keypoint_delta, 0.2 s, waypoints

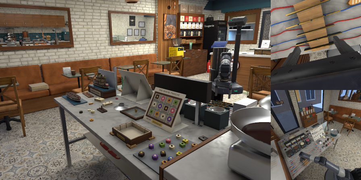R 691 469 1476, 0 100 0, -66 0 75, 96. Base. Camera 561, -1 26 97, 100 3 0

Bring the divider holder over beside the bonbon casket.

R501499501
